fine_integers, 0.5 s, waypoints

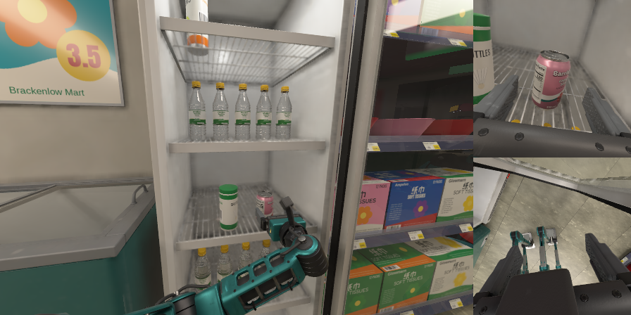R 483 -226 204, 0 0 -100, 0 -100 0, 94. L 603 237 83, 73 68 -6, 69 -73 0, 94. Camera 116 53 359, 81 56 -17, 57 -82 0
48316,-22570,20416,-31412,14,0,9400,60273,23683,8284,-18411,-7339,-17324,9400

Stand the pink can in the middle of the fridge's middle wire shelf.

48314,-22550,20398,-31412,12,2,9400,66413,29622,8277,-18272,-7504,-17184,9400
